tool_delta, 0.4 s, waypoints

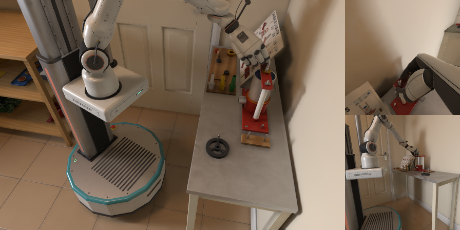R 403 607 947, 62 76 19, 29 0 -96, 20, tips 21 37 177, 22 96 178, 9 62 106, -14 57 94, -30 56 84. Base. Camera 1594, -1 71 70, 100 1 0

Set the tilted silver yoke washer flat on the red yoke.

R499500501500500500488t500508500i500490500m500500499r500500500l500500500
